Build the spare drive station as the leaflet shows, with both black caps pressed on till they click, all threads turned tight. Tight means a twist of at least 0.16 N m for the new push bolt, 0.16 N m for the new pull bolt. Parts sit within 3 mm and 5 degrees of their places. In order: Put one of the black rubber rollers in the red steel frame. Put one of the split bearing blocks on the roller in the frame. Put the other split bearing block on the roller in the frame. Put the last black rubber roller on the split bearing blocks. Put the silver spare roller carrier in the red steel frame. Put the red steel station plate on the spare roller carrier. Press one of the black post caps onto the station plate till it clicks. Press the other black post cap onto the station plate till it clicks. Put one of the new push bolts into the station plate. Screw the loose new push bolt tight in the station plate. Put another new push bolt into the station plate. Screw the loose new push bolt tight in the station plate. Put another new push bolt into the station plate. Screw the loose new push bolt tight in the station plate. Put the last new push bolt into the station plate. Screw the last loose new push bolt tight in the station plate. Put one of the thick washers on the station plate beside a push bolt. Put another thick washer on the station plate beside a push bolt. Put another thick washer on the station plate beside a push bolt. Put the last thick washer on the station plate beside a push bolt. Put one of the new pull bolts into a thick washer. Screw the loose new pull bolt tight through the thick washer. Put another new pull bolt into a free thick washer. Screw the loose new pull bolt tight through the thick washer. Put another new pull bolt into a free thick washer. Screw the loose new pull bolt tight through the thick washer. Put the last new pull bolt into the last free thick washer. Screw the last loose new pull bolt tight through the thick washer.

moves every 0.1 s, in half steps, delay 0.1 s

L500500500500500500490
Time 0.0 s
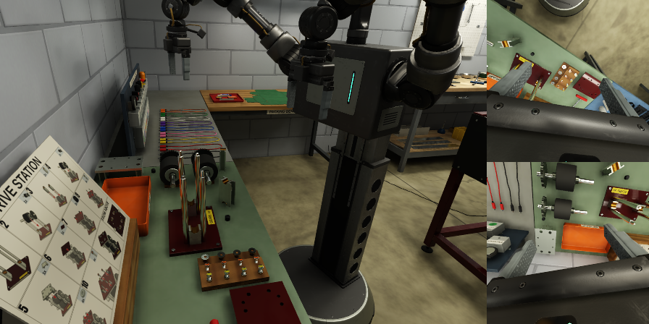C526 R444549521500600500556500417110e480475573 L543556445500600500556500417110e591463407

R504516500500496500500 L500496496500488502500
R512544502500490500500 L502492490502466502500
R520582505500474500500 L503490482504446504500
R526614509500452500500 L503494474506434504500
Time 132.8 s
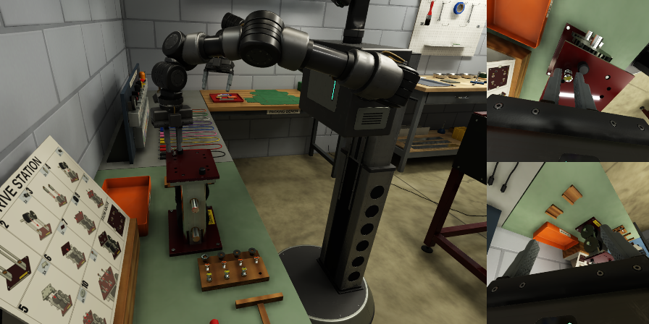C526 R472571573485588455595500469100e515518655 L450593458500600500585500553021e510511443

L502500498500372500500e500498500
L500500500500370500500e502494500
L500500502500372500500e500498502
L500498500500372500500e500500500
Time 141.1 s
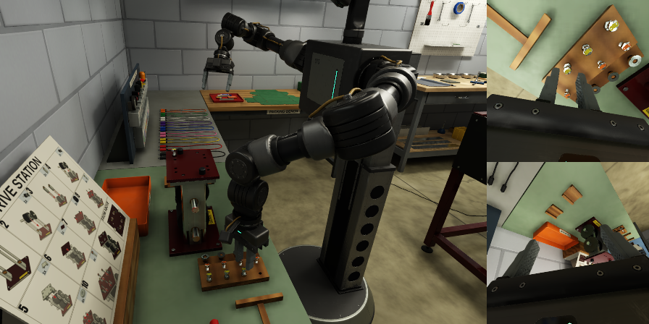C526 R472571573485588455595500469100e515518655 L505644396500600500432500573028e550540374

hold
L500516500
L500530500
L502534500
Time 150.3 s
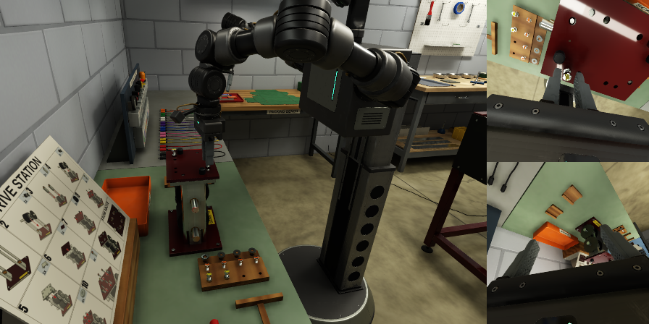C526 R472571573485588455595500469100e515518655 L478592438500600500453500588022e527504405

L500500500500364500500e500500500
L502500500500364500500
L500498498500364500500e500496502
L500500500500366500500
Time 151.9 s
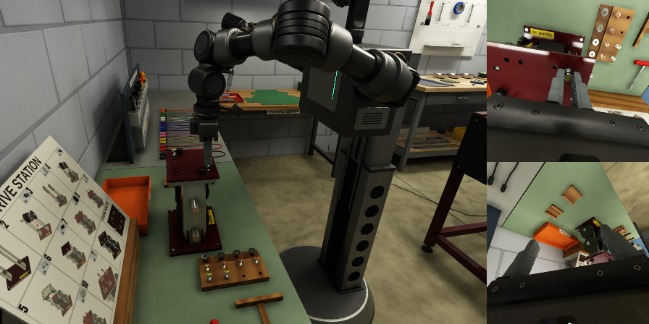C526 R472571573485588455595500469100e515518655 L478592437500600500517500401013e526506404

hold
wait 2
L500500500500550500500
L500500500500598500500
L500500500500632500500e504476510
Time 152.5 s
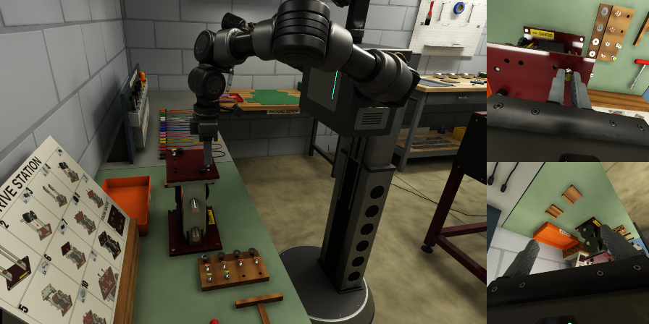C526 R472571573485588455595500469100e515518655 L478592437500600500516500401012e526505404

L500500500500634500500
L500500500500636500500
L500500500500634500500e504474514
L500500500500636500500
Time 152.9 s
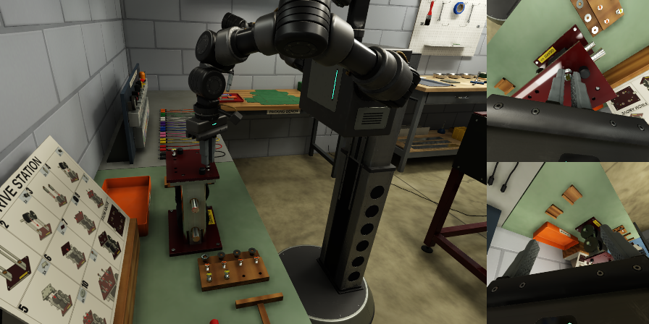C526 R472571573485588455595500469100e515518655 L478592438500600500430500429012e527501406

L500500498500636500500
L500500498500636500500e502492504
L500500498500632500500e500500500
L500500498500634500500
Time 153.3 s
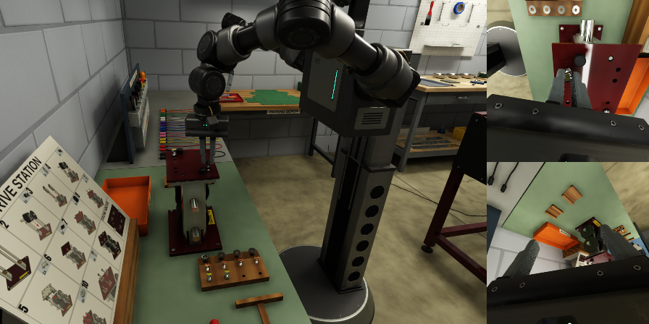C526 R472571573485588455595500469100e515518655 L478592438500600500400500510012e527498408

L498500498500634500500e500502500
L498500500500636500500
L498500500500634500500e500504496
L498500500502634500500
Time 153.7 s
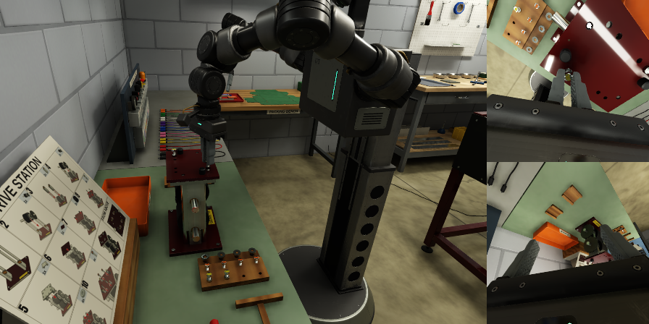C526 R472571573485588455595500469100e515518655 L478592438501600500444501583012e527498409

L498500500502634500500e500504494
L498500500502634502500
L498500500502634502500e502502496
L498500500502636500500e502500500
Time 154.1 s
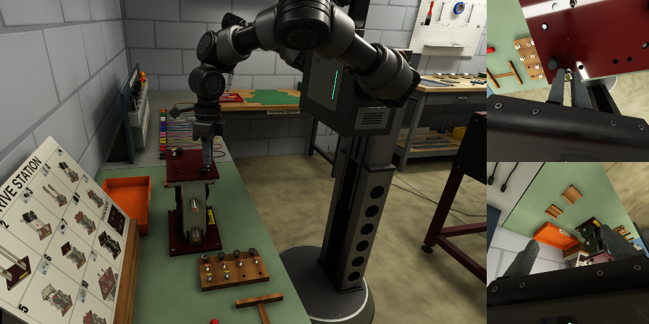C526 R472571573485588455595500469100e515518655 L478592437501600500518500598012e527498408

L498500500500636500500e500506498
L498500502500634500500
L498500502500634502500e500502498
L498500502502636500500
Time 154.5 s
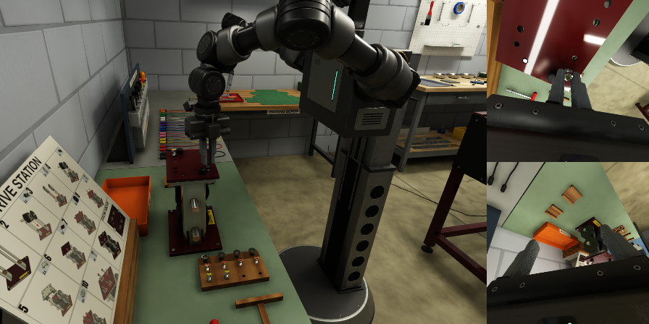C526 R472571573485588455595500469100e515518655 L478592437501600500592499539012e527498409

L500500502502626500510
L500500502502586500509
hold
hold
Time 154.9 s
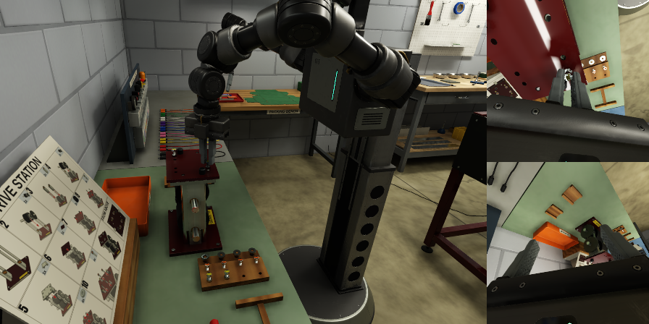C526 R472571573485588455595500469100e515518655 L478592437500600500593500462015e528496410

L500500498500492500500
L500500498500450500500
L500500498500404500500
L500500500500374500500
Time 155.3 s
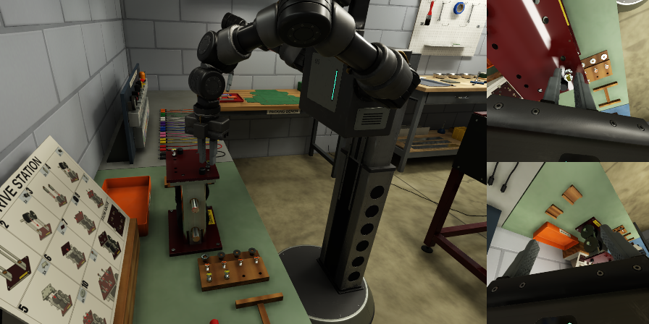C526 R472571573485588455595500469100e515518655 L478592437500600500595500467021e528497409

L500500500498368500500
L500500500498366500500
L500500500500364500500
L502500500500364500500e498516490
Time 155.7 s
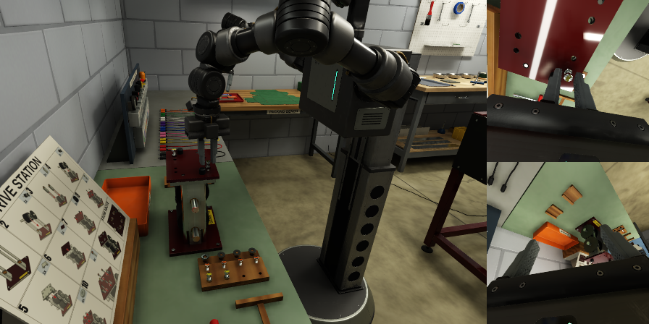C526 R472571573485588455595500469100e515518655 L478592437500600500587500549021e527501406

L502500500500364500500e498506498
L502500500500366500500
L500500500500366500500e500498502
L500500500500364500500
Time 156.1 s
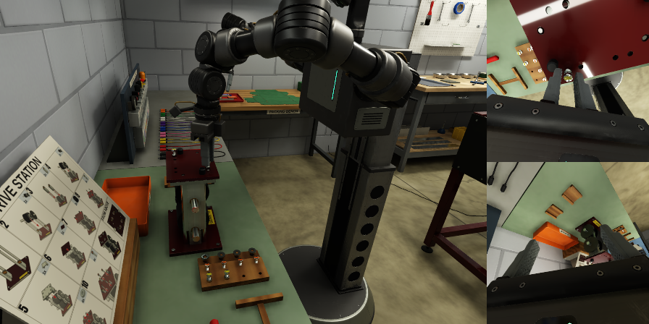C526 R472571573485588455595500469100e515518655 L478592437500600500528500596021e527504405

L500498500500366500500e500490506
L502500500500366500500
L500498500500366500500e500496502
L500500500500366500500e498502502
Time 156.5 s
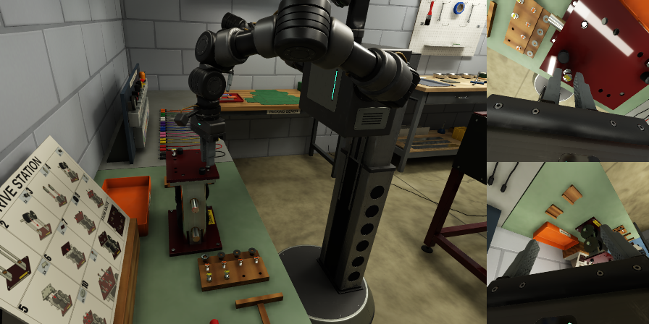C526 R472571573485588455595500469100e515518655 L478592437500600500435500576021e527504405

L500500500500364500500e498498504
L500500500500366498500e500500500
L500500500500366500500
L500500498500366500500e500498502
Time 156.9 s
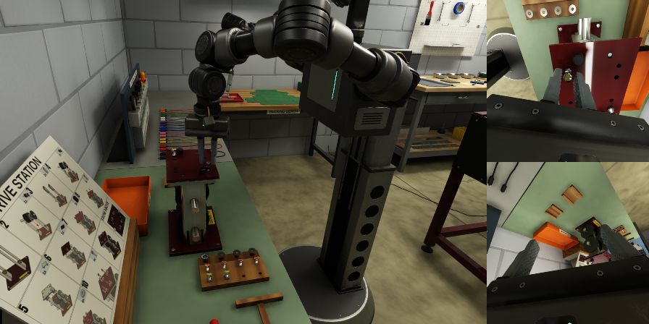C526 R472571573485588455595500469100e515518655 L478592438500600500400500497021e527504405

L500500500500364500500
L500498500500366500500e500494504
L502500500500364500500e500500500
L500500500500366500500
